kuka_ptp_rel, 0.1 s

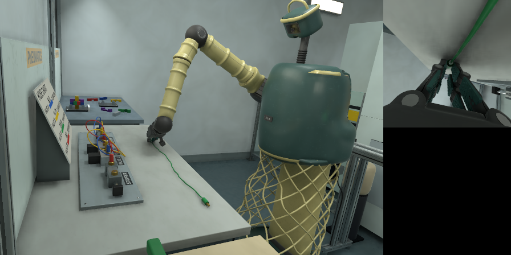R joints 123 5 14 104 -80 -75 -19, 709 -328 31, -2 -85 -53, 100 -2 0, 14. Torso joints 630. Camera 1126 1015 448, -43 -87 -24, -90 42 10

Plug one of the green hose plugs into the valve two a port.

PTP_REL {A1 0.73, A2 0.02, A3 0.02, A4 0.34, A5 0.25, A6 -0.11, A7 -0.34}
GRIP(0.0)
